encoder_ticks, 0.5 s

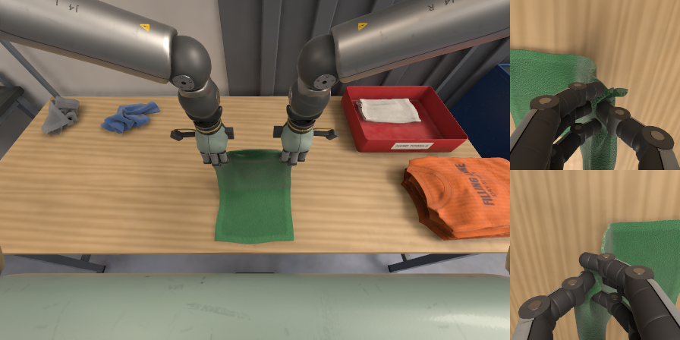R joints 121 22 -125 117 -57 8 1, 487 -102 1006, 13 0 -99, -99 0 -13, 4, tips 0 -9 144, 23 -6 143, 0 12 146, -23 1 146. L joints 121 22 -125 118 -58 8 1, 483 105 1005, 13 0 -99, 99 -1 13, 3, tips 0 11 144, 23 0 145, 0 -10 146, -23 2 145. Torso joints 781. Base. Head 0 57. Camera 125 0 1493, 54 0 -84, 0 -100 0
3426,2293,620,3383,1400,2137,2061,4,0,-9,144,23,-6,143,0,12,146,-23,1,146,3420,2303,629,3389,1388,2134,2056,3,0,11,144,23,0,145,0,-10,146,-23,2,145,781,0,0,2048,2048,2700

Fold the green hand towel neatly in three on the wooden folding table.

3341,2260,580,3276,1444,2048,1996,0,0,1,139,23,-6,143,0,5,144,-23,-3,144,3333,2274,589,3283,1435,2042,1992,0,0,0,139,23,2,143,0,-3,144,-23,5,143,781,0,0,2048,2048,2700
